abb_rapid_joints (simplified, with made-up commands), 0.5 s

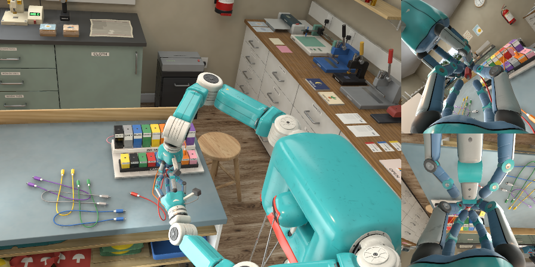R joints 84 67 -72 112 89 -103 102, 428 -318 234, 2 -31 -95, 75 -62 22, 9, tips 0 -13 123, 15 0 123, 0 9 121, -8 0 121. L joints 67 -3 -79 55 -139 -32 -65, 427 -282 218, 7 -97 25, -100 -7 0, 30, tips 0 22 124, 22 0 123, 0 -22 123, -22 0 123. Torso joints 518. Base. Camera 672 727 1123, -26 -78 -56, -96 23 12
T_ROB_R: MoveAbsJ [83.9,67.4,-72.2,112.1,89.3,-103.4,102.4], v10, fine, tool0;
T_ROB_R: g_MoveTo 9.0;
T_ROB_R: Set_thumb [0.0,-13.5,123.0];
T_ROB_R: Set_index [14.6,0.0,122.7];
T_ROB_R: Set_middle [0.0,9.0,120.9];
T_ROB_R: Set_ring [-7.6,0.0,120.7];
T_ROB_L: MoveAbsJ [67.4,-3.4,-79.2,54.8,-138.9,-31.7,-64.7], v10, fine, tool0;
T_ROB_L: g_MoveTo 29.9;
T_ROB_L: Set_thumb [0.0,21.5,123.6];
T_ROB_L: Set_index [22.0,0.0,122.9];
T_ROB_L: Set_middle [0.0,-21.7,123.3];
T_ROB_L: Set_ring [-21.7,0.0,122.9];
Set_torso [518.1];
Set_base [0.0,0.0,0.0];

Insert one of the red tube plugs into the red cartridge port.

T_ROB_R: MoveAbsJ [83.9,66.7,-72.2,112.3,89.4,-103.3,103.3], v20, fine, tool0;
T_ROB_R: g_MoveTo 0.0;
T_ROB_R: Set_thumb [0.0,-2.3,117.3];
T_ROB_R: Set_index [-1.4,0.0,114.7];
T_ROB_R: Set_middle [0.0,-2.6,114.4];
T_ROB_R: Set_ring [3.2,0.0,114.3];
T_ROB_L: MoveAbsJ [67.4,-3.2,-79.1,55.4,-138.7,-31.0,-64.7], v10, fine, tool0;
T_ROB_L: g_MoveTo 12.0;
T_ROB_L: Set_thumb [0.0,11.0,122.6];
T_ROB_L: Set_index [14.1,0.0,123.1];
T_ROB_L: Set_middle [0.0,-13.2,122.6];
T_ROB_L: Set_ring [-13.8,0.0,123.0];
Set_base [0.1,0.0,0.0];
